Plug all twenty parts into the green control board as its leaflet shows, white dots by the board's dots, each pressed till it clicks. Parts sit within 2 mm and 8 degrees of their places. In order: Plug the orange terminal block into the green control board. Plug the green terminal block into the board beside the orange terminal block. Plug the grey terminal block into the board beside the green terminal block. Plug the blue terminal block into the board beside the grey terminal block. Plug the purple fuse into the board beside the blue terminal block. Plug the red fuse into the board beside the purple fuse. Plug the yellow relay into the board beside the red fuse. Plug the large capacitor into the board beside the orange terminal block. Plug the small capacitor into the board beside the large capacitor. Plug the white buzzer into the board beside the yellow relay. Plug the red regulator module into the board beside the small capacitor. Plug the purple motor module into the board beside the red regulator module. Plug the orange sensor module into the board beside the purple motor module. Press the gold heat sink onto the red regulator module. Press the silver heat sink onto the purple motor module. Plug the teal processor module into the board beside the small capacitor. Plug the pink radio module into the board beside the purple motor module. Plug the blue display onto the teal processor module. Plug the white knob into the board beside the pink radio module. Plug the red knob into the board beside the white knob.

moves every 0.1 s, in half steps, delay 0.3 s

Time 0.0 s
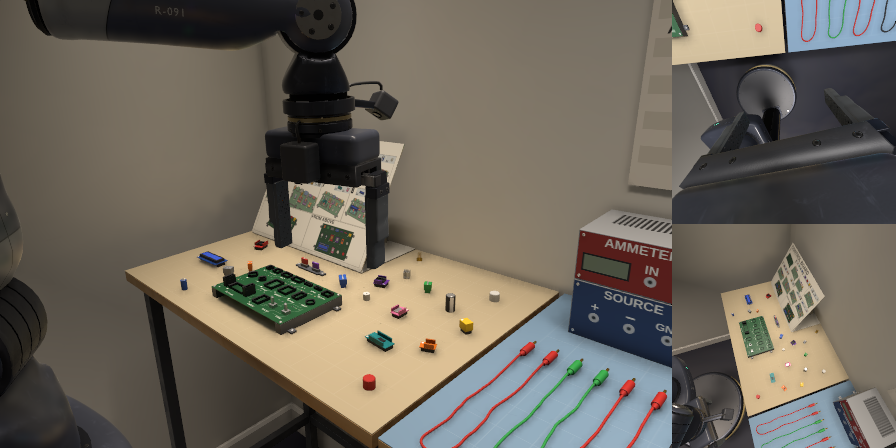C518 R494552377500600500581500442110e412475367

hold
B504501498
B513505494
B525510488
B537514482
B547517477
B554519473
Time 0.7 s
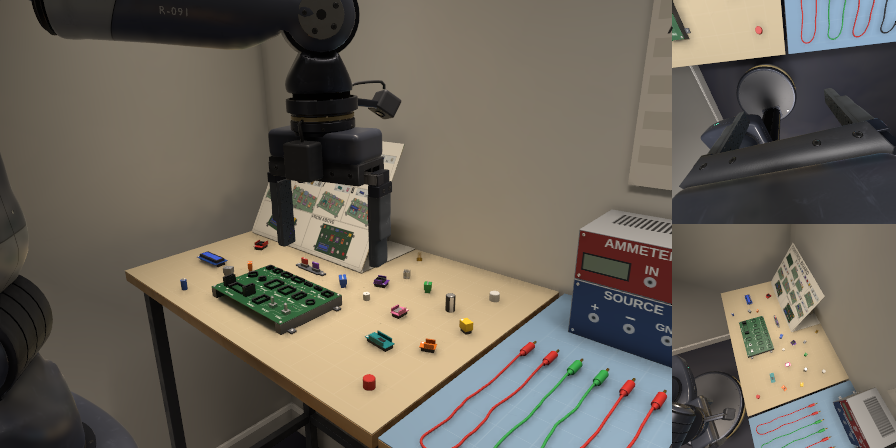C518 R496552380500600500580500440110e414475372

B558520472
B559521471
B556520472
B551519474
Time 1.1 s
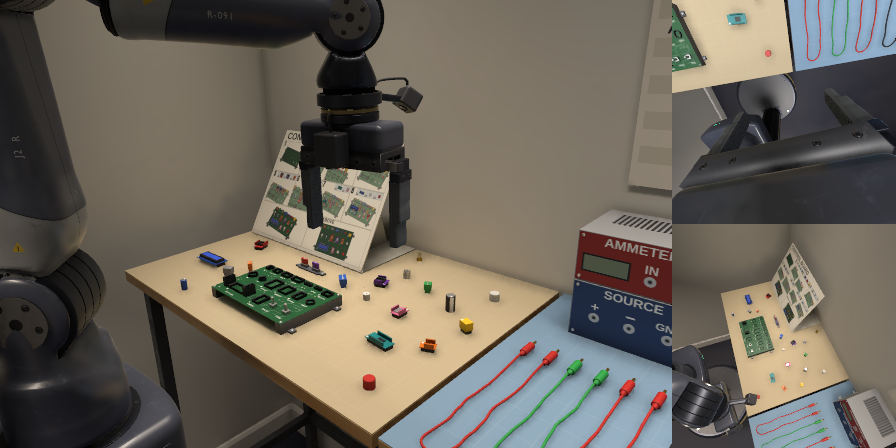C518 R505552396500600500575500434110e422475393

B544516478
B534512484
B522508489
B510504495
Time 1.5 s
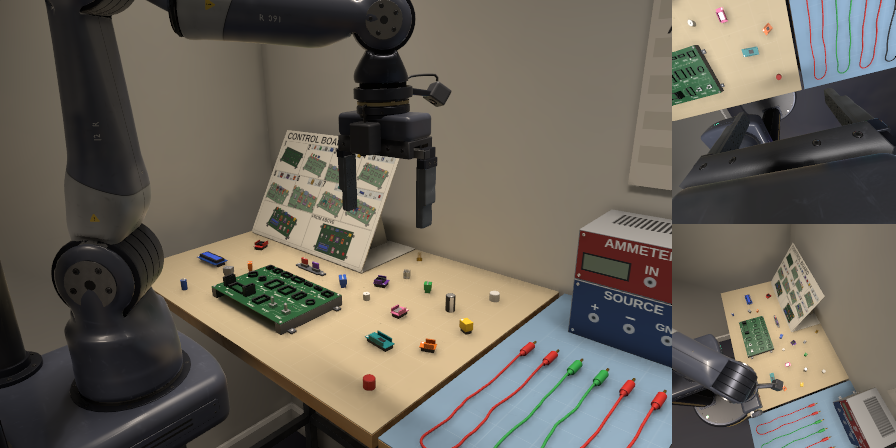C518 R515552410500600500570500429110e432475414

hold
hold
hold
hold
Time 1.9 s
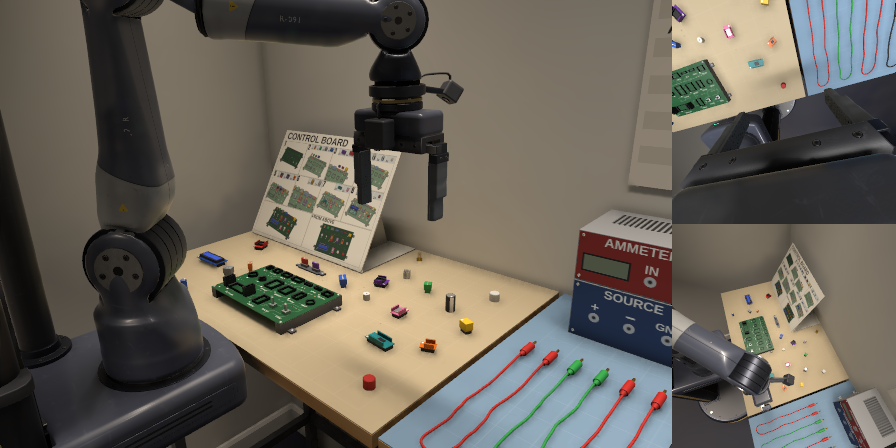C518 R517552414500600500569500427110e435475419

hold
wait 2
R491504511500500500460
R480512528500498500460
R464520553500496500460
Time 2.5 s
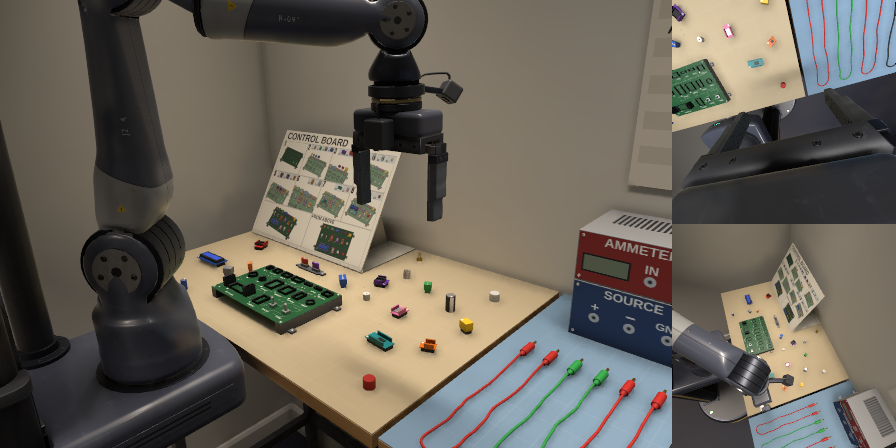C518 R517552414500600500569500427110e435475419

R452530574500492500460
R442536590500484500460
R436540597500478500460
R434540599502476501460
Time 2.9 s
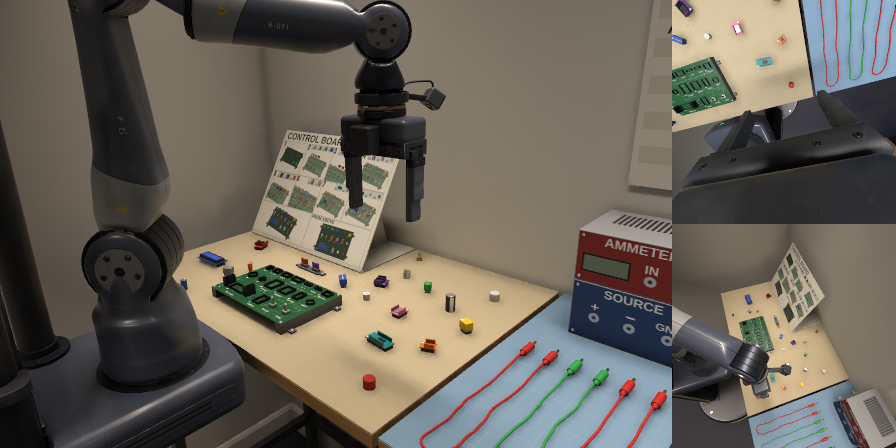C518 R510556424500600499571500430083e429474420

R436538597502474501460
R436540597502474501465
R434540599503474500500
R434540599503474500500
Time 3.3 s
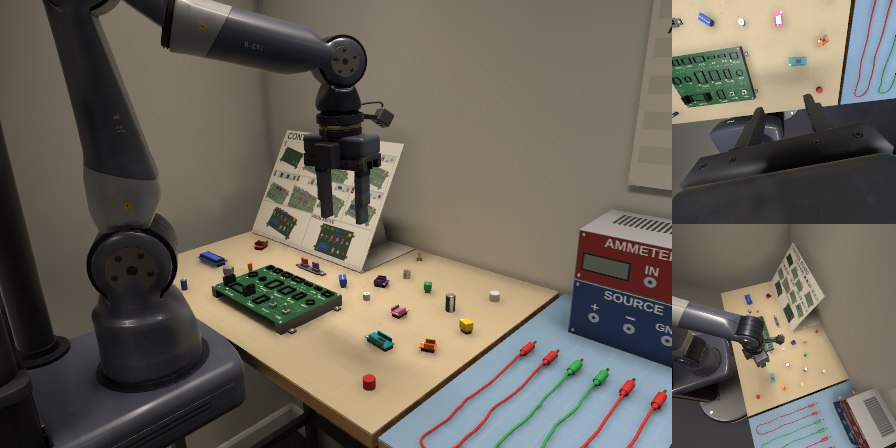C518 R496565445500600499582499443047e423474419

R434540599502474501500
R436540600502474501500
R439540600502474501500
R436540600502474501500
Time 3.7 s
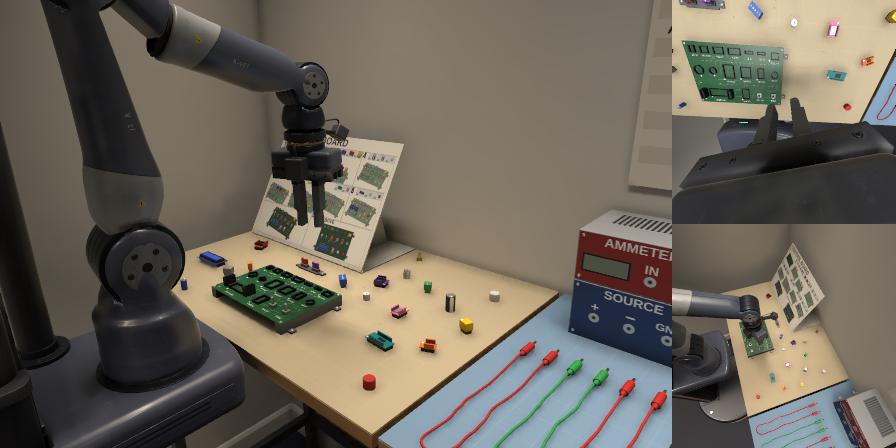C518 R482574467500600499592499460021e425474419

R435540602502474501500
R435540602502474501500
R436540600502474501500
R436540603502474501500
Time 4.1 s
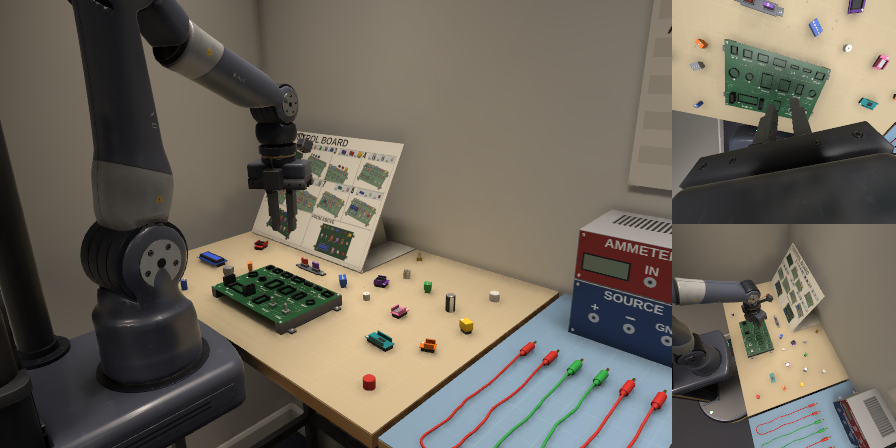C518 R468582488500600499598499478021e431475429

R439542600502474501500
R443552588502478501500
R452562574503484500500
R468566551503490500500
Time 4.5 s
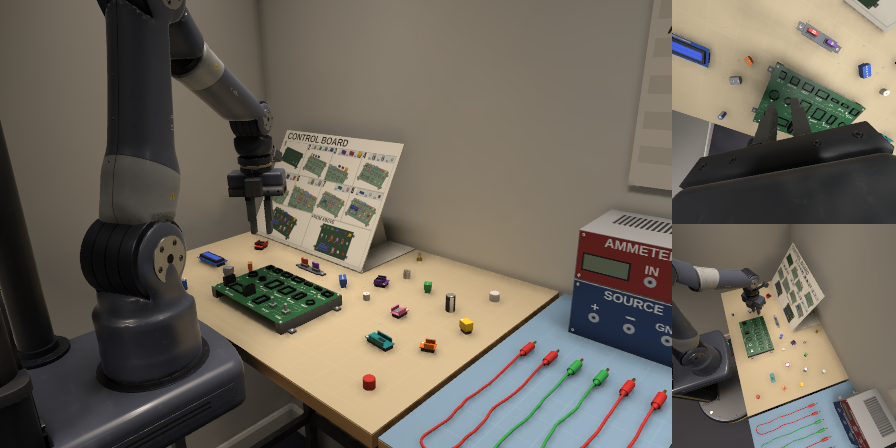C518 R454591509500600499600500497021e434479447

R484562529502494501500
R497546510
R500528503502500501500
R501512498
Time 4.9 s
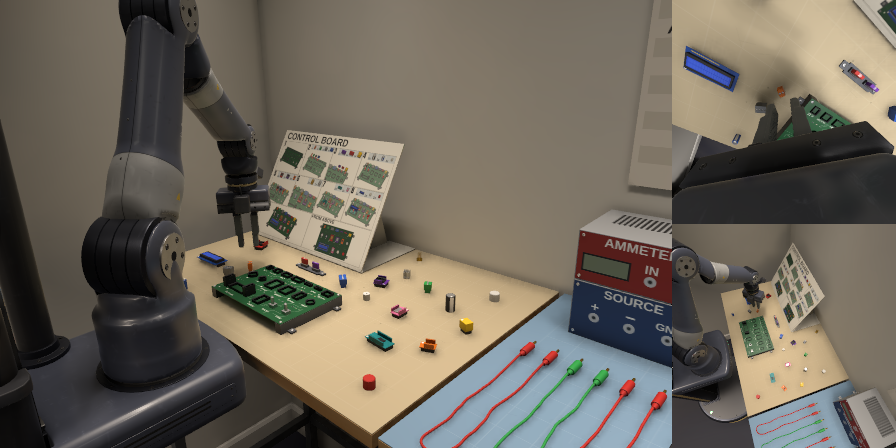C518 R446605521501600499600499506021e434485463

hold
hold
hold
hold
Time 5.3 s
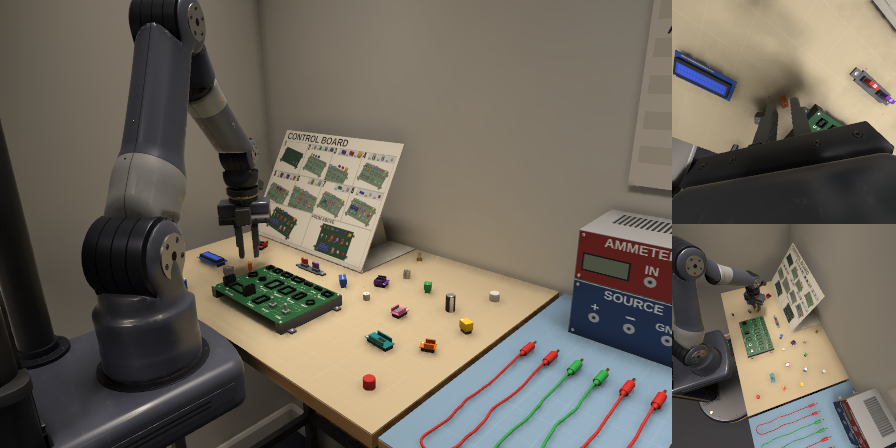C518 R446609521500600500600500506021e435487466

hold
hold
R501498496
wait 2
R501498498
hold
R501500498
R500506497500496500500
R500512497500490500500
R498518496500490500500
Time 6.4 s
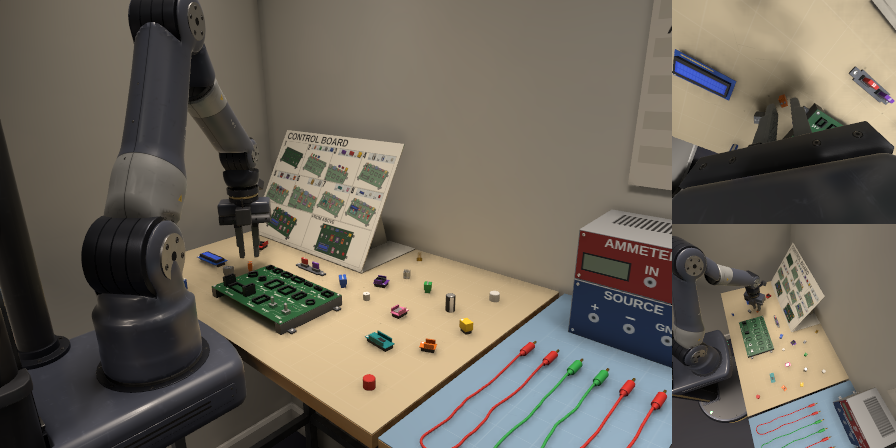C518 R446609521500600500600500506021e435487465

R500524497500492500500
R498520499
R501514498
hold
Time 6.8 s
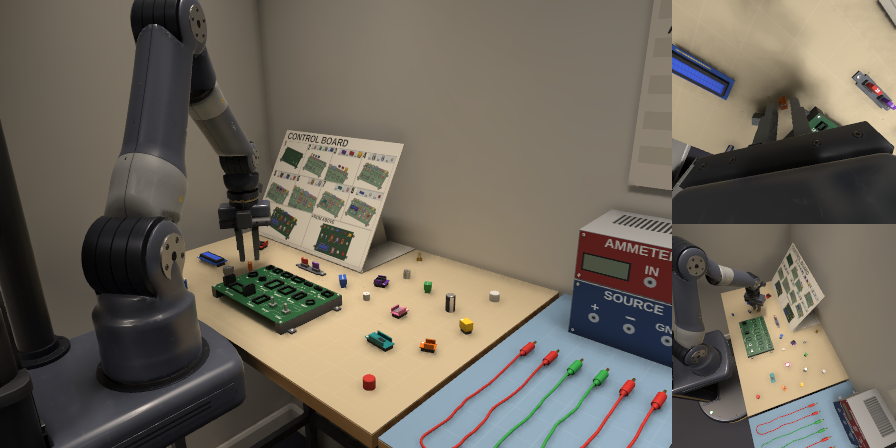C518 R446611521500600500599500511021e435488467

hold
hold
hold
hold
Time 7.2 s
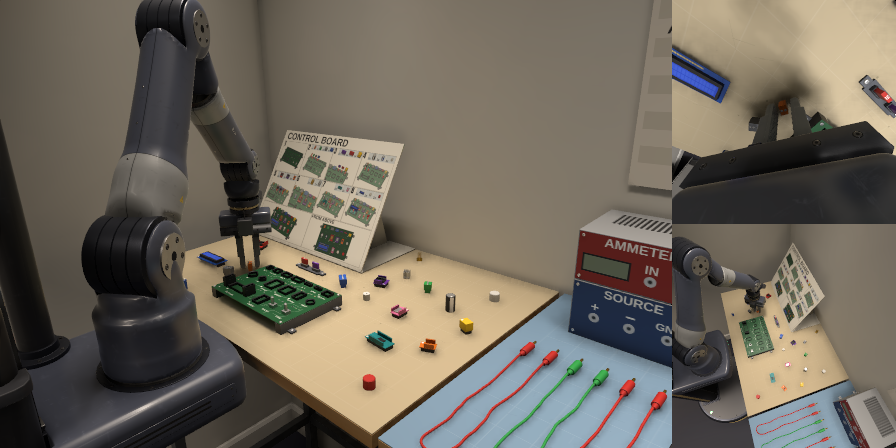C518 R446615521500600500599500513021e436489469

R498500499502500501479
hold
hold
hold
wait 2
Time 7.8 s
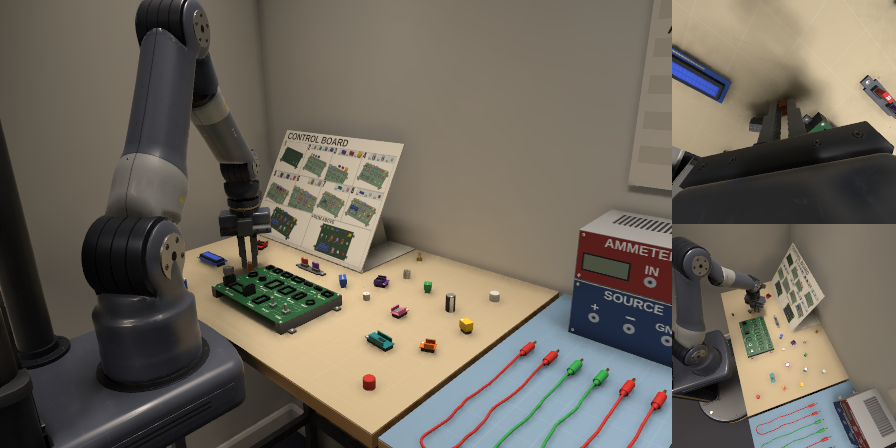C518 R446615521500600500599500513009e436489469

R503490497500504500500
R503474497500508500500
R506456492500528500500
R514442486500560500500
R527446473500582500500
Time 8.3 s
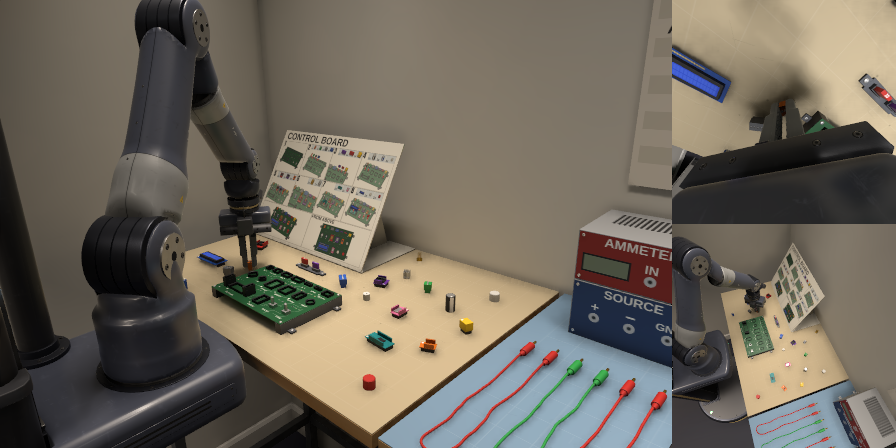C518 R446612521500600500599500510009e435488467

R541464459500590500500
R548486454500584500500
R546504457498570499500
R534516468498550499500
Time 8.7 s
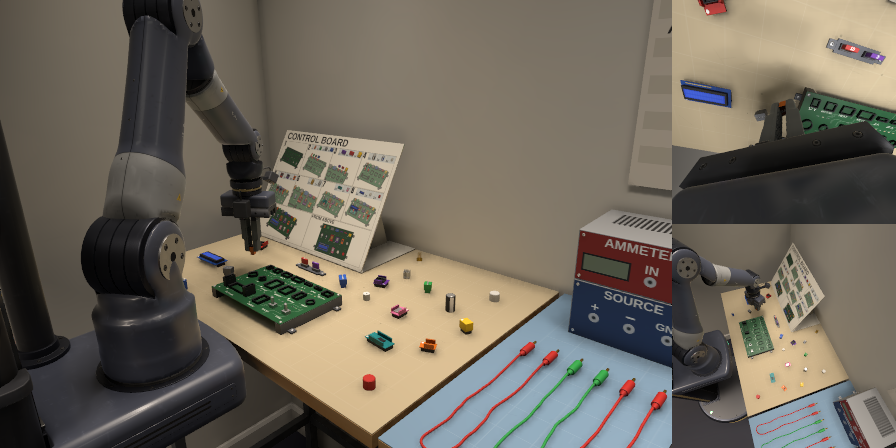C518 R452602515500600500590500457009e436483458

R518522484500524500500
R505518494
hold
hold
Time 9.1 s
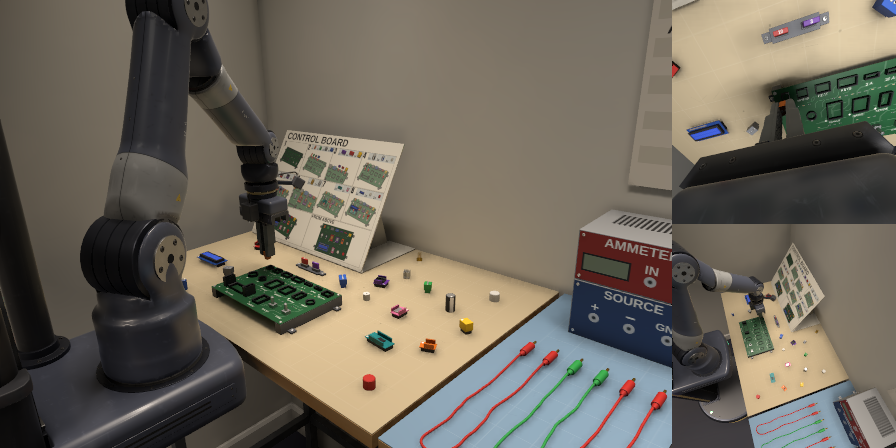C518 R459605509500600500568500427009e439483456

hold
R501500498
hold
hold
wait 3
